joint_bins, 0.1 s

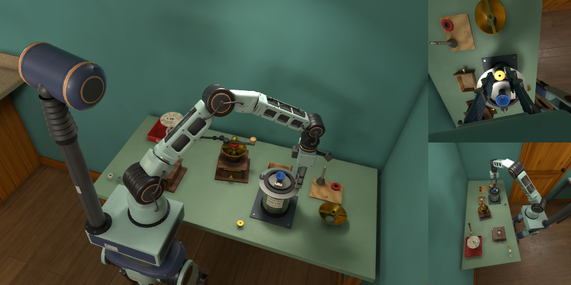R joints 35 47 -32 75 26 65 12, 380 -479 213, -1 1 -100, -99 -15 0, 34. Torso joints 417. Base. Camera -604 -461 1274, 69 24 -68, 33 -94 1

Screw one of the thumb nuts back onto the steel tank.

134 126 138 128 121 126 90 64 128 128 128 128
